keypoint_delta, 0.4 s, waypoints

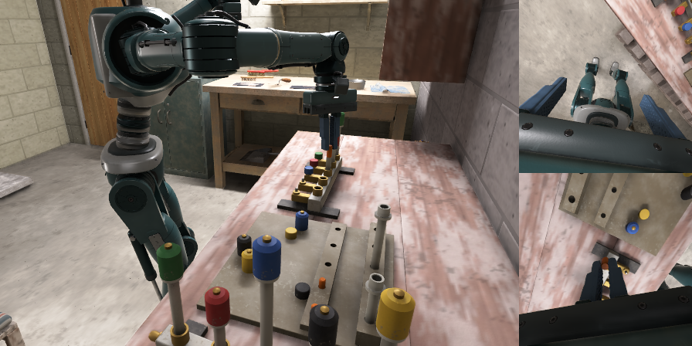R 159 258 748, 4 99 -13, -95 0 -31, 11. L -89 69 1168, 0 100 0, 25 0 -97, 110. Base. Camera 458, 0 40 92, 100 0 0

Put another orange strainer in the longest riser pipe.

R530433633492501495499500503 L500499500 B500500500
